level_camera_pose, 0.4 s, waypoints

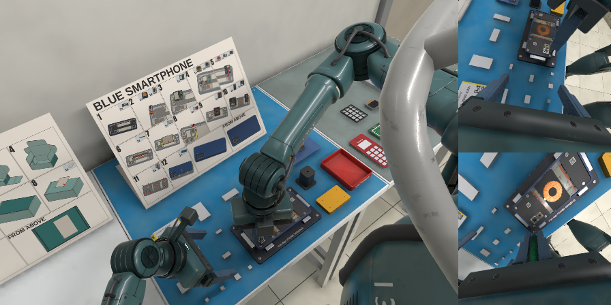R 25 641 333, 0 100 0, 99 0 11, 12. L -75 659 301, 52 76 38, 59 0 -81, 100. Base. Camera 1525, -5 75 66, 100 7 0
R506660333500600500599500511012 L481665325552576538559500419100 B500500500

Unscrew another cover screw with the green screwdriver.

R507661333500600500547500588000
